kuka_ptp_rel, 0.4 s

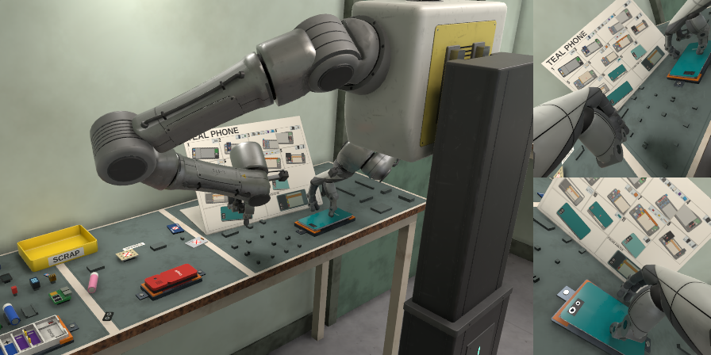R joints 36 49 -99 123 -5 -78 110, 414 -157 40, -5 0 -100, 100 -5 -5, 48, tips 13 19 134, 26 82 136, 7 83 135, -11 44 71. L joints 40 58 -98 130 -7 -60 86, 411 145 97, 0 0 -100, -89 45 0, 0, tips 23 -48 87, 19 -52 135, 6 -47 80, -11 -43 72. Torso joints 899. Base. Camera -518 901 697, 69 -62 -37, -66 -75 2

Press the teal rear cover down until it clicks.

R: PTP_REL {A1 -0.58, A2 -0.29, A3 0.01, A4 -0.94, A5 -0.54, A6 0.59, A7 0.08}
R: GRIP(47.7)
